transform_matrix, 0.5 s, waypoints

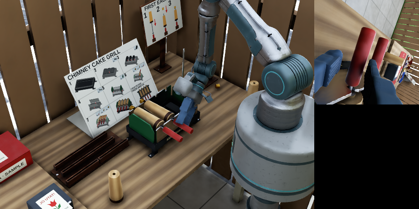R 397 -15 148, 13 80 -59, 18 57 80, 40. Base. Camera -3 1202 1325, 29 -70 -65, -92 -38 0
matrix: -0.976 0.180 0.126 0.397 0.208 0.570 0.795 -0.015 0.071 0.802 -0.593 0.148; gripper: 0.040
base: 0.000 0.000 0.000

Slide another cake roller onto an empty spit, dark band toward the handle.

matrix: -0.917 0.273 0.292 0.363 0.400 0.640 0.656 -0.077 -0.008 0.718 -0.696 0.157
